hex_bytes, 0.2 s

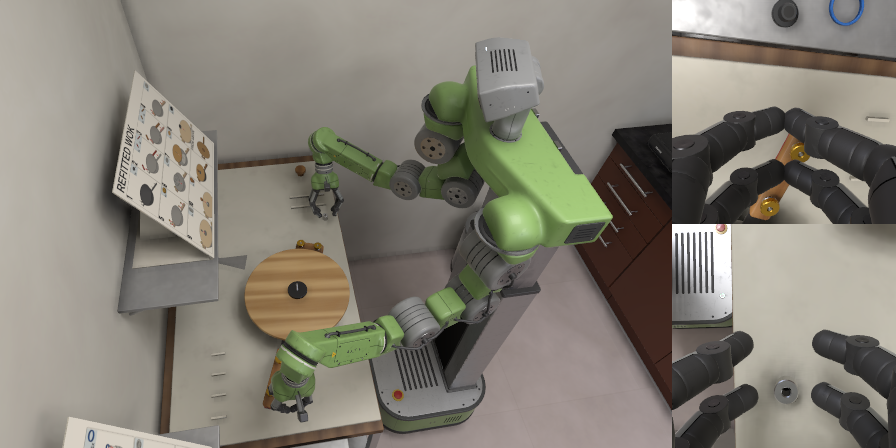R -3 1249 1065, 6 92 -39, -99 0 -16, 34, tips 19 -25 147, 18 25 146, -18 25 147, -18 -25 146. L -83 1122 370, -14 99 -4, -96 -15 -25, 0, tips 18 6 146, 18 -7 146, -18 -6 146, -18 7 146. Base. Camera 1327, 2 78 63, 100 -2 0

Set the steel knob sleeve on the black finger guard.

7D7804842800800800BA4800800800800800800800800800800800800800800800800800800FFF800800800800800800800800800800800800800800800
